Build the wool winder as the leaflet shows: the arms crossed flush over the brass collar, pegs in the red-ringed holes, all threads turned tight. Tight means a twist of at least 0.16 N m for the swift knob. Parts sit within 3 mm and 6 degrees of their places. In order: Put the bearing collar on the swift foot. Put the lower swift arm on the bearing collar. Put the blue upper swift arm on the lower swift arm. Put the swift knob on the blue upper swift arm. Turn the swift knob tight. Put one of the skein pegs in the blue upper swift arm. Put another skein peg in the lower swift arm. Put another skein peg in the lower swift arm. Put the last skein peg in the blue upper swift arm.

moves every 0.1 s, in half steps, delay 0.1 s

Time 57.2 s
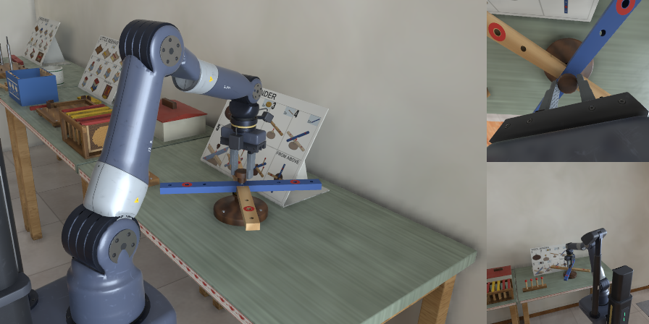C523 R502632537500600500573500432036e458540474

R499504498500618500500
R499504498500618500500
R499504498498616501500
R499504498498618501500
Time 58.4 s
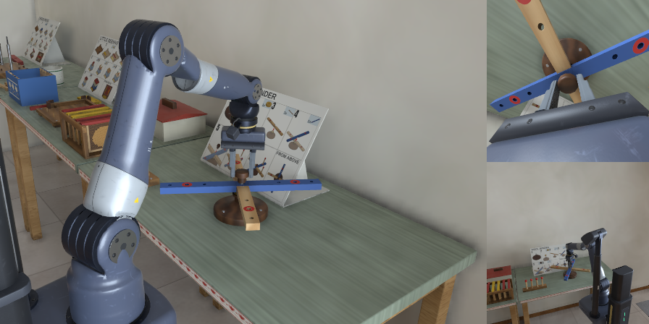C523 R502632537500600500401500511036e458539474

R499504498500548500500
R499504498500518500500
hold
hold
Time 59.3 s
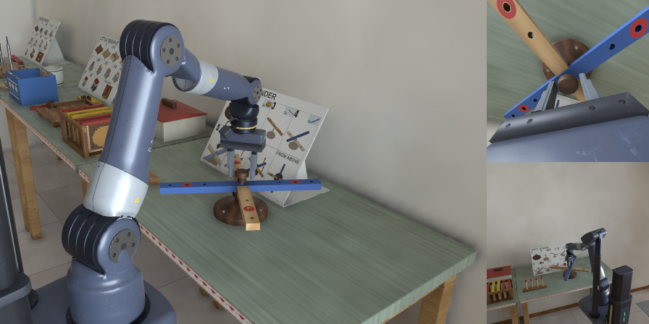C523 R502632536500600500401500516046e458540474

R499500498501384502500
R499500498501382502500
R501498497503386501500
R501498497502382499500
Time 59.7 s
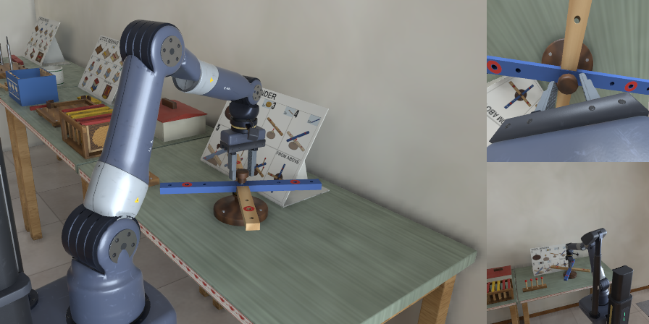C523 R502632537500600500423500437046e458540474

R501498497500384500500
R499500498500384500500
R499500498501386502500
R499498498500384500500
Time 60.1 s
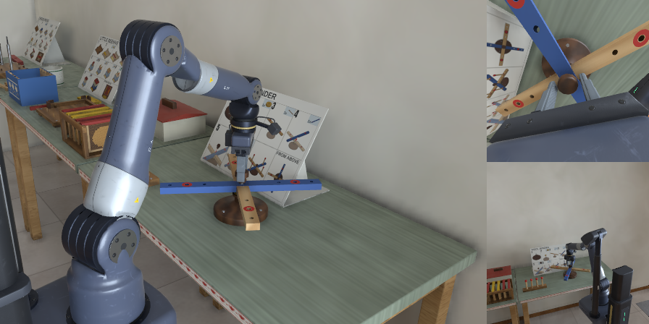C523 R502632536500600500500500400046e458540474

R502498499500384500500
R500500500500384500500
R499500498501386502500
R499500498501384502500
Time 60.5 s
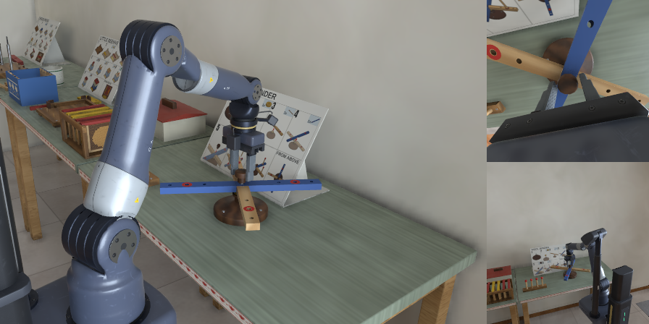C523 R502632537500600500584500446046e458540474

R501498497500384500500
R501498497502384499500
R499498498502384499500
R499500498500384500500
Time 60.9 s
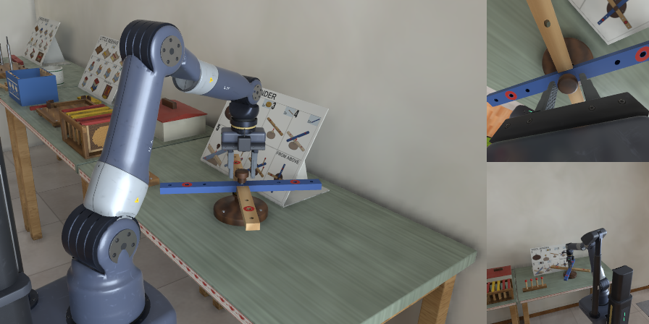C523 R502632536500600500596500529046e458539474

R500500500500382500500
R502498499501384502500
R501498497501386502500
R499500498500384500500
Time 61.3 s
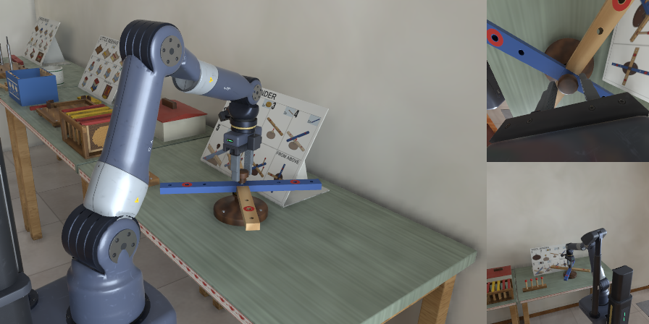C523 R502632537500600500548500588046e458540474

R499500498502384499500
R499498498502388499500
R501498497500400500500
R500500500500418500485
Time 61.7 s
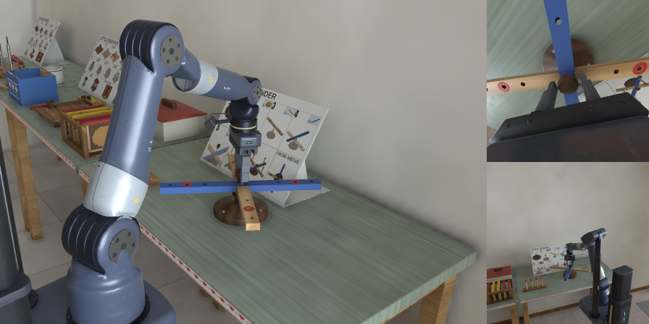C523 R502632536500600500455500590046e458540474

R500500500501450502500
hold
R499498498500498500500
hold
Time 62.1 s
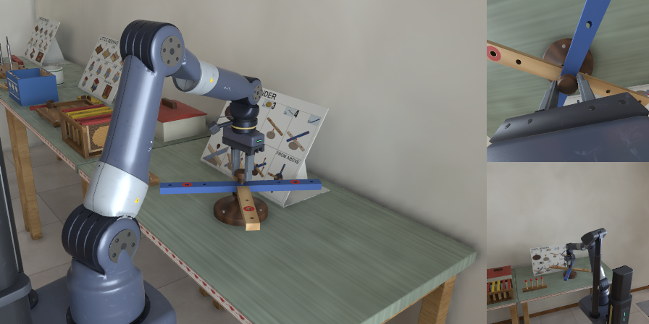C523 R502632537500600500431500572037e458540474

R499498498500500500494
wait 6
R499498498500534500500
R499498498500570500500
R499498498500596500500
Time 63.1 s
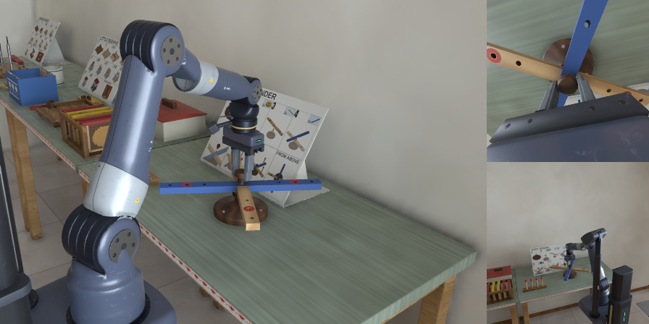C523 R502632537500600500444500583036e458540474

R499498498500610500500
R499498498499616498500
R499498498499618498500
R499498498500618500500
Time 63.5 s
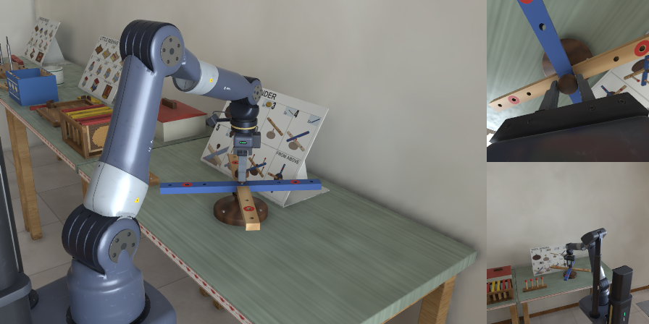C523 R502633537500600500511500599037e458540474

R499498498498616501500
R499498498498614501500
R499498498500614500500
R499498498500618500500
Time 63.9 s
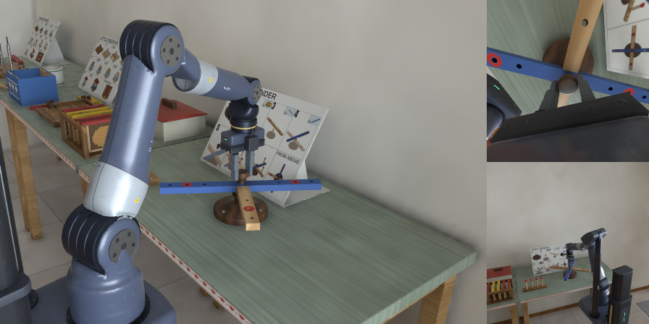C523 R502633537500600500584500555037e458540474

R499498498500616500500
R498498497500616500500
R498498497500616500500
R498498497500616500500
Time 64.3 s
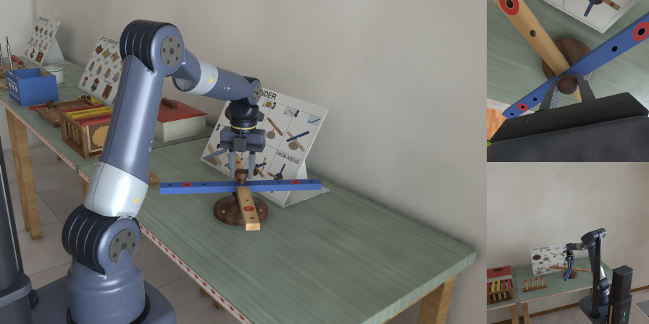C523 R502633537500600500591500459036e458540474

R498498497498618501500
R498498497498618501500
R496498498500616500500
R497498499500616500500
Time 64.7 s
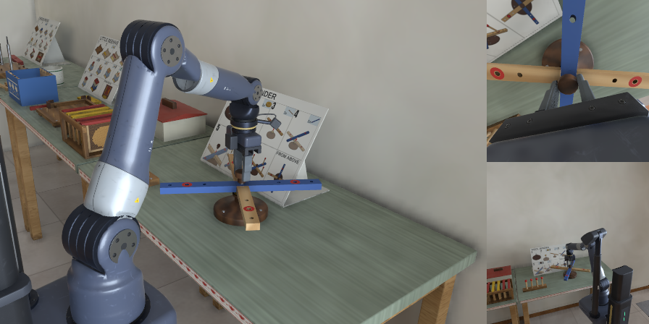C523 R502633537500600500527500404036e458540474

R497498499498618501500
R497498499498616501500
R497498499500618500500
R497498499500618500500
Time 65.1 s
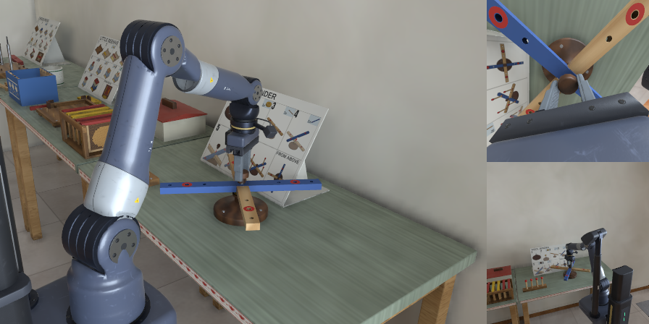C523 R502633537500600500452500412037e458540474

R497498499500616500500
R497498499500616500500
R497498499500614500500
R499498498500602500500
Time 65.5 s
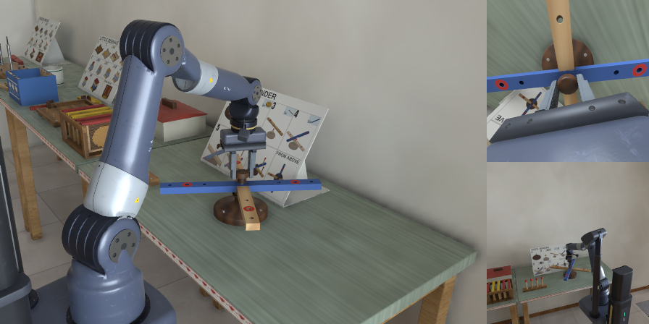C523 R502633537500600500402500481036e458540474

R499498498500584500510
R499498498500550500500
hold
R499500498
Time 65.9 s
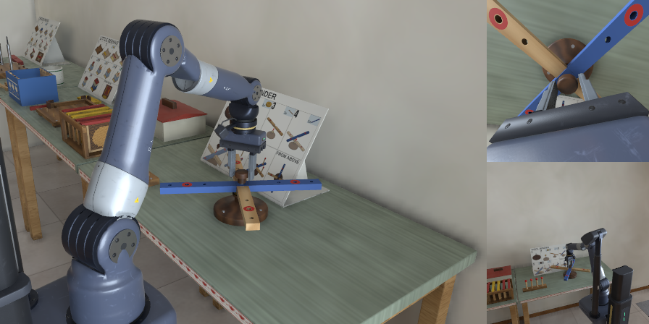C523 R502633537500600500409500541046e458540474

hold
R499500498500500500500
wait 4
R502498499
hold
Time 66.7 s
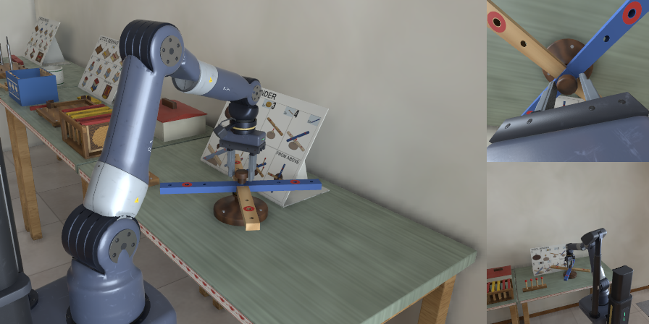C523 R502633537500600500409500541046e458540474

hold
hold
R501500497500466500500
R501500497500430500500
R499500498500406500500
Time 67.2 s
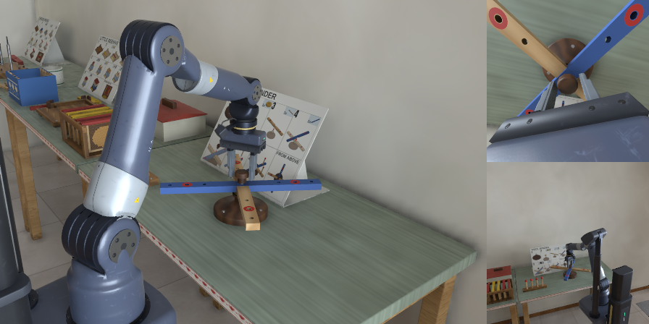C523 R502633537500600500405500531046e458540474

R499498498501390502500
R500498500501384502500
R502498499500382500500
R499500498500382500500
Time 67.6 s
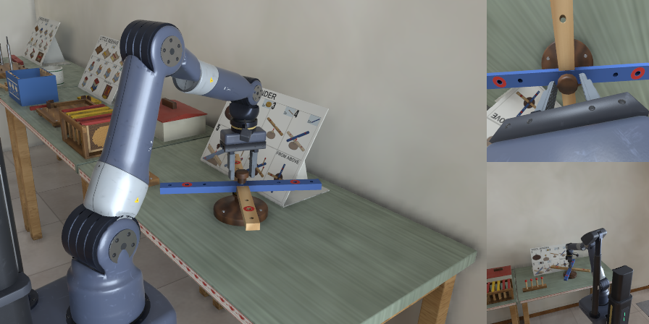C523 R502633537500600500411500455046e458540474

R499500498501382502500
R499498498501386502500
R501498497503384501500
R501498497502382499500
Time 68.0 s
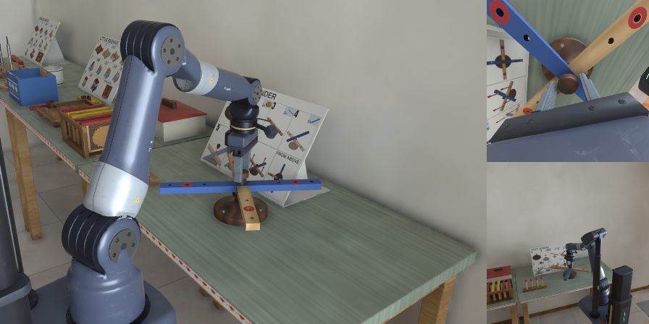C523 R502633537500600499477499403046e458540474

R501500497500384500500
R500500500500384500500
R500498500500386500500
R499498498500384500500
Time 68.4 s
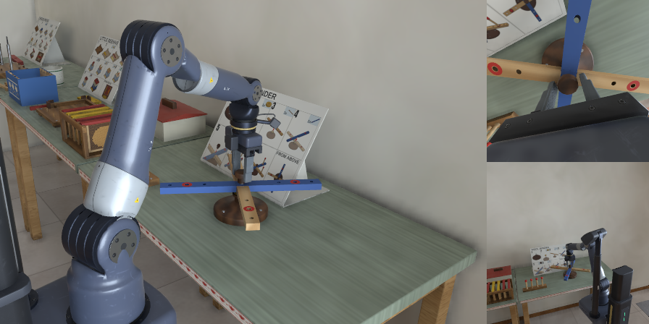C523 R502633537500600500562500421046e458540474

R499500498501382502500
R499500498501384502500
R501498497500386500500
R501498497502384499500
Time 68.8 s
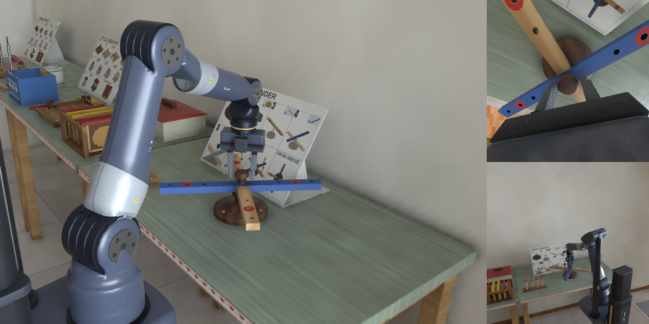C523 R502633537500600500600500497046e458540474

R499498498502384499500
R499500498500384500500
R500500500500382500500
R502498499501384502500
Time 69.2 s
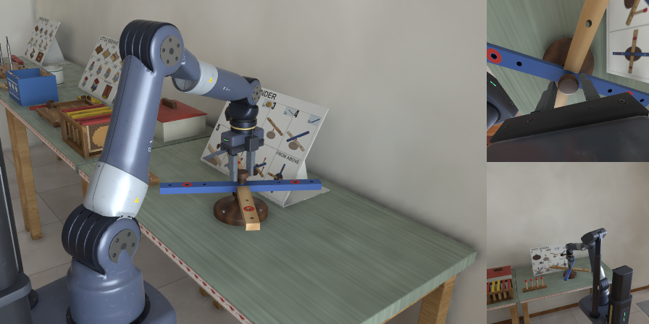C523 R502633537500600500566500575046e458540474

R501498497501386502500
R499500498500386500500
R499500498502386499500
R499498498502398499500
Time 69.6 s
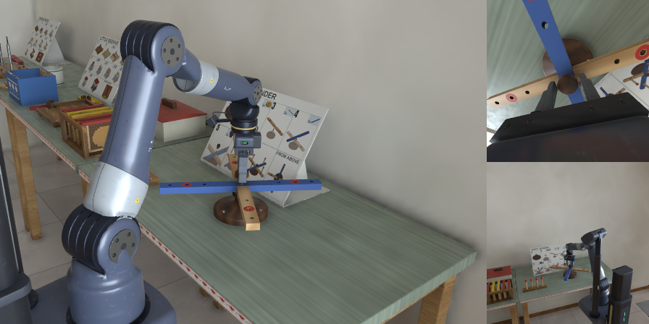C523 R502633537500600500484500599046e458540474

R501498497500418500484
R500498500500452500500
hold
R499500498
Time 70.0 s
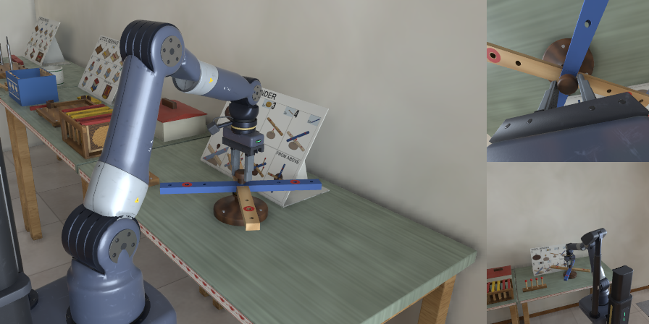C523 R502633537500600500431501572037e458540474

hold
hold
R499500498500534500500
R499500498500570500500
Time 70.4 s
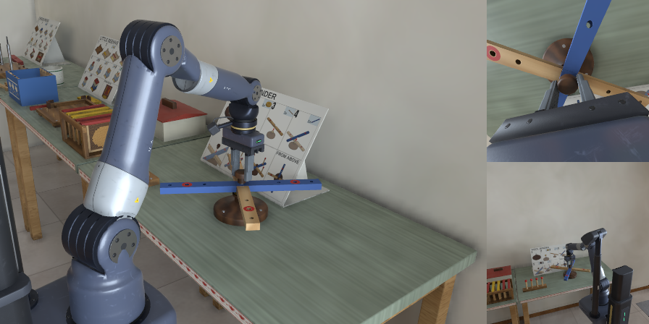C523 R502633537500600500433501574037e458540474

R499500498500596500500
R499500498500610500500
R499500498500614500500
R499500498500616500500
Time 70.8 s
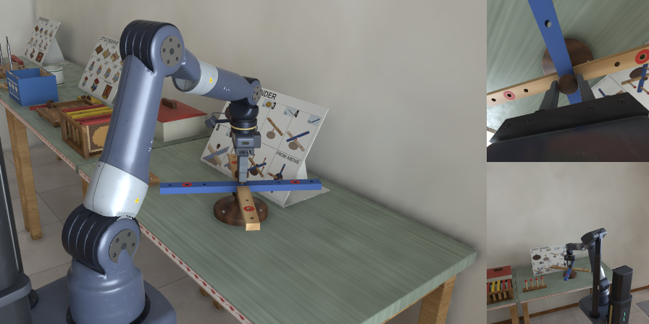C523 R502633537500600500511500599037e458540474

R499500498500618500500
R499500498500620500500
R499500498498618501500
R499500498498618501500
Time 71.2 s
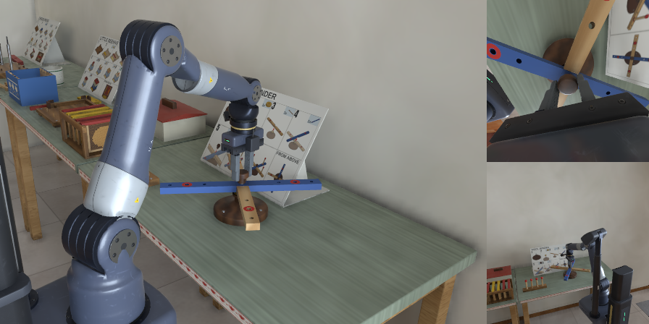C523 R502633537500600500585500553037e458540474

R499500498500614500500
R499500498500616500500
R499500498500616500500
R499500498500616500500
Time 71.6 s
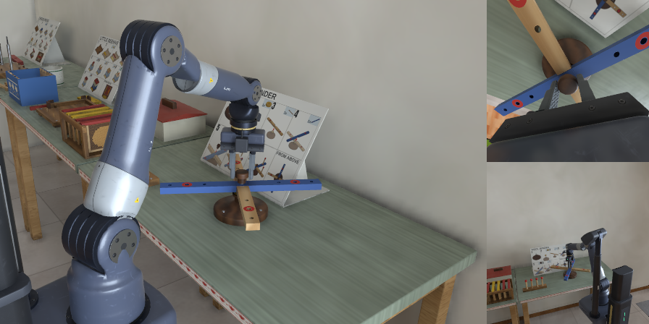C523 R502633537500600500598500480037e458540474

R499500498500616500500
R499500498498618501500
R499500498498616501500
R499500498500616500500
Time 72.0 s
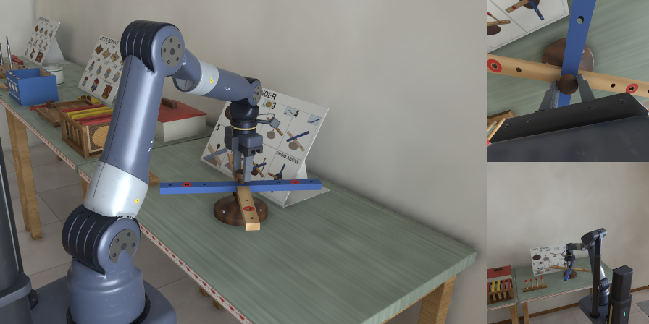C523 R502633537500600500537500407037e458540474

R499500498499616498500
R499500498499618498500
R499500498500618500500
R499500498500616500500
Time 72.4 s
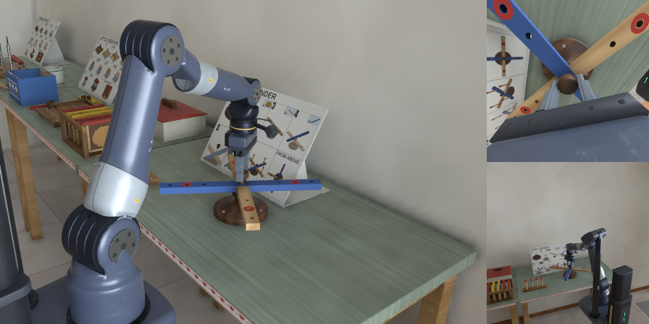C523 R502633537500600500452500412037e458540474

R499500498500618500500
R499500498500616500500
R499500498500616500500
R499500498500616500500
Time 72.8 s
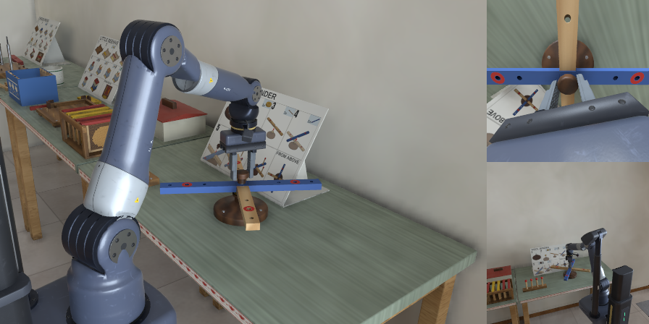C523 R502633537500600500402500481037e458540474

R499500498500602500500
R499500498500584500510
R499500498500548500500
R500498500
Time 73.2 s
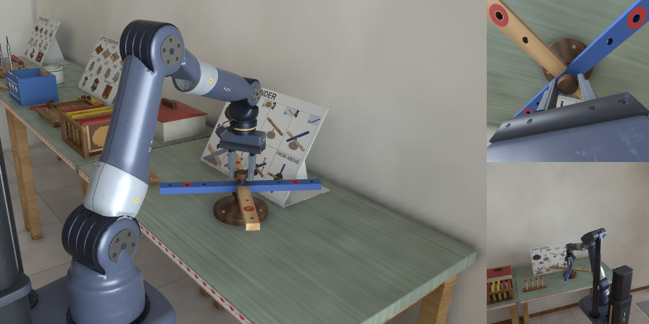C523 R502633537500600500408500538045e458540474

R500498500500502500500
hold
hold
R501498497500466500500
R501498497500430500500
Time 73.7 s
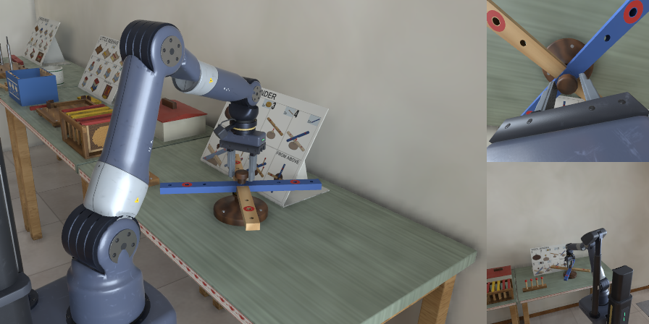C523 R502633537500600500409500541047e458540474

R501498497501404502500
R499500498501390502500
R499500498500384500500
R499500498500382500500
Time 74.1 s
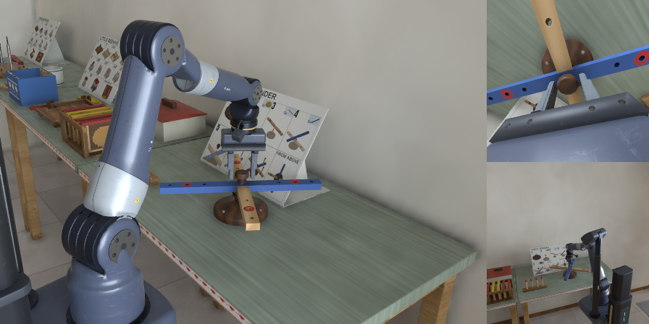C523 R502633537500600500403500476047e458540474

R502498499501386502500
R502498499501386502500
R499500498502384499500
R499500498502384499500
